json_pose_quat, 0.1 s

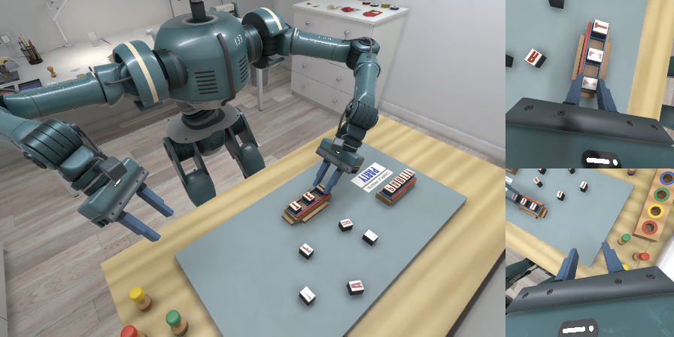R 428 -357 1008, 45 37 -81, 63 -77 0, 45. L 483 55 863, 0 -53 -85, -100 0 0, 26. Base. Camera 774 -378 1406, -60 42 -69, 61 79 -6
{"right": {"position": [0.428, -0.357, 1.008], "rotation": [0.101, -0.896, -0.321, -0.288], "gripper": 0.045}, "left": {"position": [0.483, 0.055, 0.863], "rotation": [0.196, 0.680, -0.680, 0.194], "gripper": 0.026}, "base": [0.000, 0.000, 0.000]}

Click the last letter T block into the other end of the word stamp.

{"right": {"position": [0.428, -0.357, 1.007]}, "left": {"position": [0.483, 0.055, 0.858], "rotation": [0.197, 0.679, -0.680, 0.195], "gripper": 0.000}}
